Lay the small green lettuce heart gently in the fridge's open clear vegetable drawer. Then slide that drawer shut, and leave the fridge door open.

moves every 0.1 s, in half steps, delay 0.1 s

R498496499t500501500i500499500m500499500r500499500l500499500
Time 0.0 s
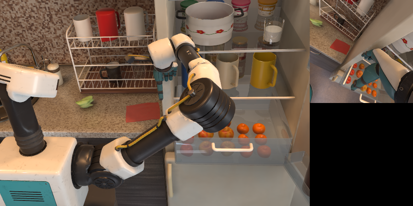C537 R499668490500600500509500600096t515488623i521606624m504606625r487607622l472604602e524615392

R491498497497500508500t500512501i500488501m500488500r500488500l500491505
R482500491494502517500t500511501i500487501l500492504
R471502485488504532500t500513501i500488501m500488500r500489500
R465502480484504543500t500506500i500495500m500495500l501496502
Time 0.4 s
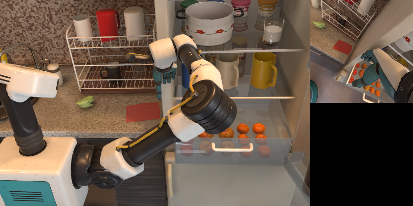C537 R496669489493600497510503599081t515498624i521594625m504596625r487596622l472596607e525616392

R457502478480504554500t500505500i500497500m500495500r500495500l500497501
R450504475474504563500t500505500i500498500m500499500
R443508477469504572500t500513500i500494500m500496500
R437510481464502579500t500499500i500499500m500499500
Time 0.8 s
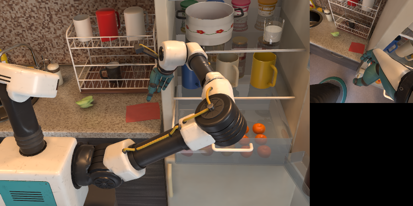C537 R486669484455588484508522597069t515506624i521589626m504591625r488590622l472591608e532627393

R438512490462502584500t500497500i500501500l500499500
R443514498464504587500
R452514508464508587500l500499501
R458512514464512587500t500499500
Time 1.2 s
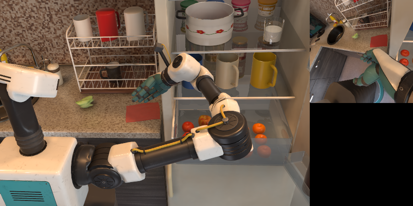C537 R474671482416543468490545589069t515505625i521589626m504589625r488590622l472590608e540645399

R464510523462520584500l501499501
R470508529461526582500l500501500
R476506536456532578500
R481506540454536573500
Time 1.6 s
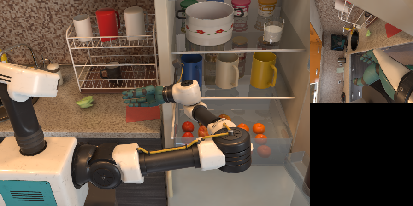C537 R467671487404483477471556578069t515505625i521589626m504589625r488590622l473590609e542659401

R490512543450544567500
R502518548445548561500
R517524551445552556500
R530528552444552552500
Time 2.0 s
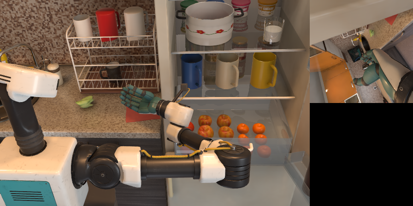C537 R467672497422441518465567566069t515505625i521589626m504589625r488590622l472591608e543671398

R531528550448548547500
R523526547452538544500
R507522543455528541500
R495518543458520540500
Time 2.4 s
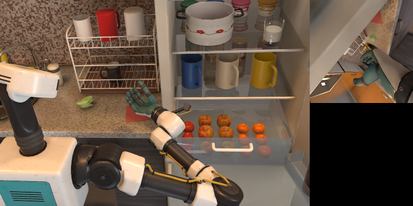C537 R475678508454434559459575552069t515505625i521589626m504589625r488590622l472591608e536698391

R484516543458514538500
R476518547459512536500
R474518548456510537500
R469518548453510540500
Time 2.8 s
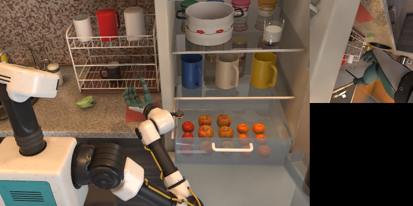C537 R473682517477444580444575536069t515505625i521589626m504589625r488590622l472591608e513731402

R465518549449512545500
R460520551445514550500
R453522551439514554500
R450522550435516561500
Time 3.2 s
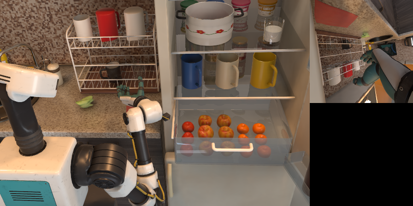C537 R467688528498471596424563517069t515505625i521589626m504589625r488590622l472591608e481743424

R450522548434520563500
R452522548433522565500
R451522552432524562500
R449524556432524562500
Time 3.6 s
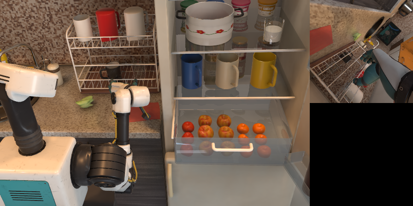C537 R458695538513519597405530507069t515505625i521589626m504589625r488590622l472591608e456737444

R444524560431526560500
R441526561432528558500
R434526563432530558500
R430528562434534557500
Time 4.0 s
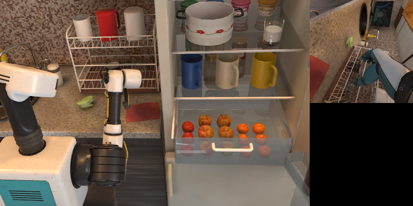C537 R448702550511566574402496519069t515505625i521589626m504589625r488590622l472591608e448724457

R425528559435536555500
R422530556436540553500
R421532552440540548500
R423534546445540544500
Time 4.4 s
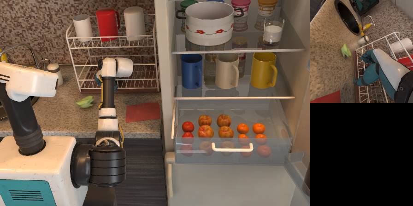C537 R432710560496594535416477550069t515505625i521589626m504589625r488590622l472591608e445712467

R430530538452538538500
R436528534458536533500
R443522528464532527500
R451520522470528523500
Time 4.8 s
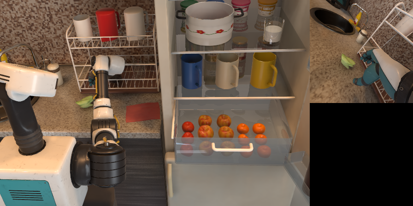C537 R418717567477597506438481576069t515505625i521589626m504589625r488590622l472591608e442702472

R462514516478524520500
R471512510484520515500
R482506504491512507500
hold
